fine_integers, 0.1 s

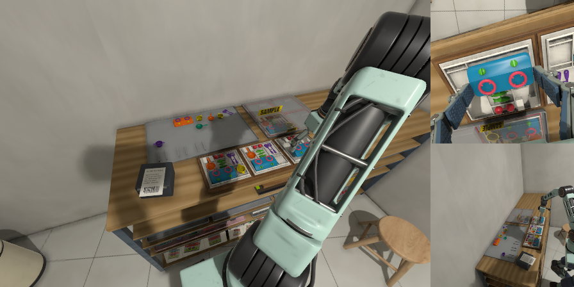R 369 -434 66, 14 -1 -99, 1 100 -1, 106. Base. Camera -3 108 602, 67 -23 -70, -33 -94 0
36886,-43377,6641,205,29987,-146,10588,0,0,0

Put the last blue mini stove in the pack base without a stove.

36875,-43362,5294,205,29994,-123,9631,-7,-21,1
